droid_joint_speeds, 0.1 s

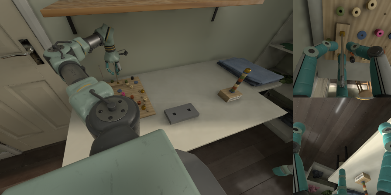R joints 116 18 -103 100 -96 99 138, 451 -34 227, 0 0 -100, 0 100 0, 142, tips 0 -82 147, 71 41 147, -71 41 147. L joints 88 115 -85 75 -127 113 -134, 110 764 124, 0 0 -100, 54 -84 0, 20, tips 0 18 147, 15 -9 147, -16 -9 147. Torso joints 254. Base. Head 67 46. Camera 54 78 551, 27 64 -72, 92 -38 0

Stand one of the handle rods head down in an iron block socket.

[0.00, 0.00, 0.00, 0.00, 0.00, 0.00, 0.00, 0.00, 0.000, 0.000, 0.000, 0.000, 0.000, 0.000, 0.000, 0.000, 0.000, 0.00, 0.00, 0.00, 0.00, 0.00, 0.00, 0.00, 0.93, 0.000, -0.019, 0.000, -0.018, 0.010, 0.000, 0.020, 0.011, 0.000, 0.000, 0.000, 0.000, 0.00, 0.00, 0.00]
